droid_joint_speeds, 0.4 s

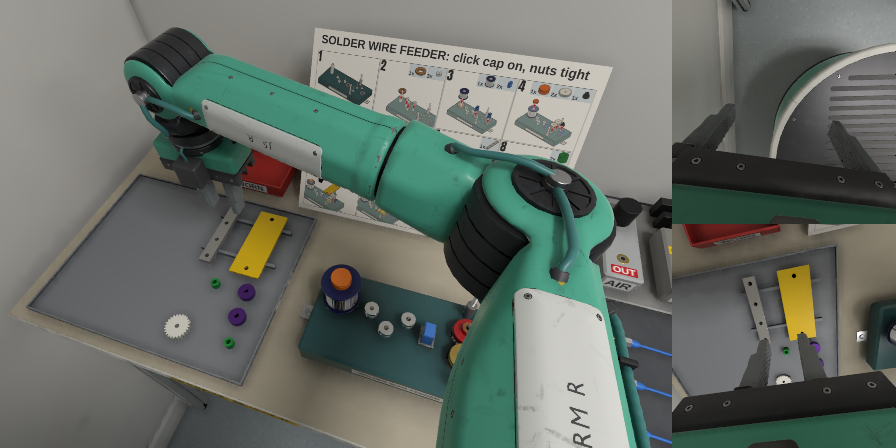R joints 82 7 -83 83 -99 94 -100, 588 71 992, 1 0 -100, -10 -99 0, 32. L joints -32 8 -10 86 0 -43 1, 185 247 432, 16 -1 -99, -20 -98 -2, 110. Torso joints 666. Camera 262 -185 1434, 58 16 -80, 22 -97 -3

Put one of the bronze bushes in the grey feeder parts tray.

[-0.04, 0.69, 0.09, 0.78, 0.07, 0.09, 0.08, 0.71, 0.00, 0.00, 0.00, -0.01, 0.00, 0.01, 0.00, 0.00, 0.002]
